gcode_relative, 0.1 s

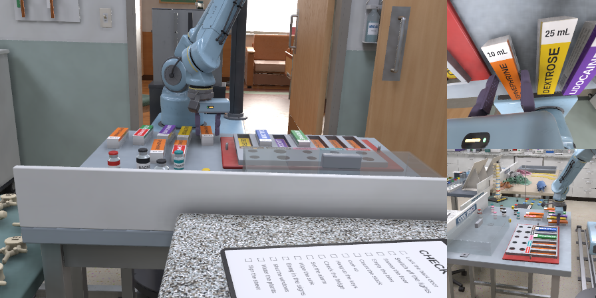R 369 78 886, 0 0 -100, 10 -99 0, 40. Base. Camera 1495 142 1189, -95 0 -30, -1 100 3

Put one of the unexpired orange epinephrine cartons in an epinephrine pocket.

G91 G1 X-0.1 Y0.9 Z-0.2 A0.0 B0.0 C0.0 S28.5
